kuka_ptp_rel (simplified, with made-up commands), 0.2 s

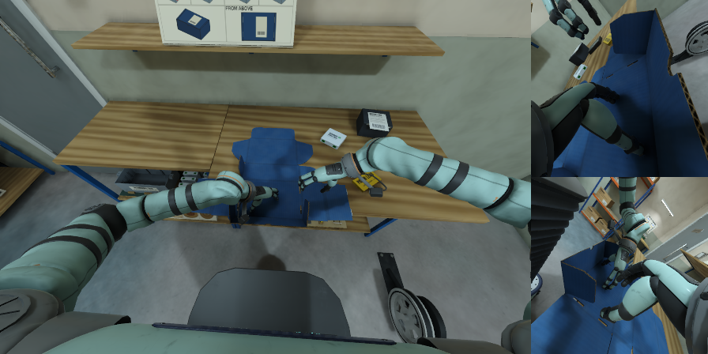R joints 52 65 -57 111 123 -54 -38, 410 -123 897, 0 21 -98, -1 98 21, 53, tips 13 7 104, 17 72 105, 3 72 105. L joints 42 38 -59 112 57 -66 36, 401 26 794, 0 -1 -100, -55 84 -1, 81, tips 12 11 103, 18 -89 104, 4 -90 105. Torso joints 250. Base. Head 3 49. Camera 130 3 1364, 56 4 -83, 6 -100 -1

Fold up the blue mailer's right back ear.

R: GRIP(53.8)
